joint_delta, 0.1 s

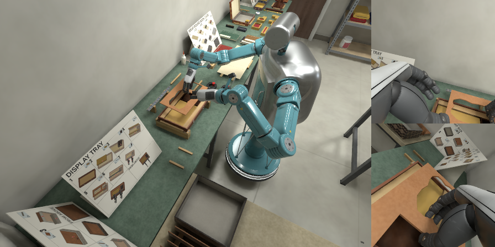R joints 73 9 -44 81 57 -82 -12, 587 12 138, 4 2 -100, 46 89 4, 26, tips 15 27 124, 24 68 126, 6 68 125. L joints 69 74 -26 118 87 -66 68, 519 272 332, 19 -69 -70, -98 -22 -5, 37, tips 15 -21 125, 24 -72 125, 6 -72 125. Torso joints 231. Base. Camera 548 1029 1011, 4 -64 -76, -100 -6 1

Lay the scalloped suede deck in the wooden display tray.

R523433471427469533489485t501516496i499491498m500492498 L500500500500501500500499t500500500m500500500 B500500500
